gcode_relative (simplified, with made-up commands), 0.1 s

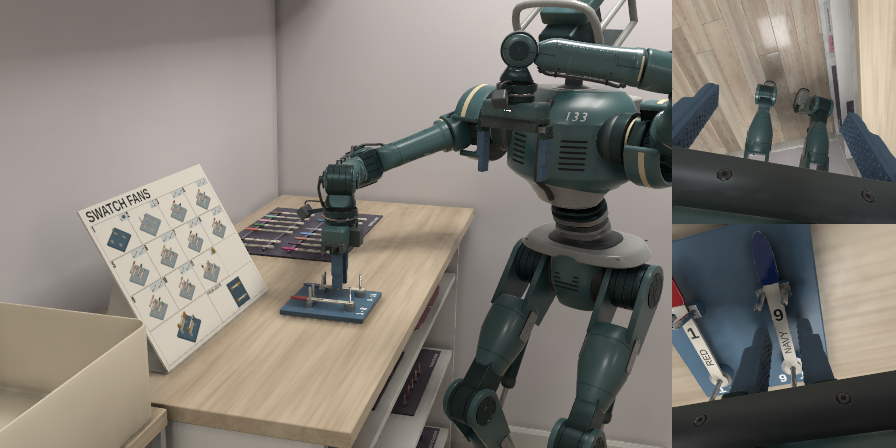R 556 -207 843, 1 0 -100, -89 -46 -1, 24. L 459 122 1106, 0 0 -100, 0 -100 0, 110. Base. Camera 1706 893 1399, -69 -67 -26, -70 72 0

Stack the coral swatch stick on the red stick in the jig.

T1 G91 G1 X-7.6 Y-15.0 Z8.2
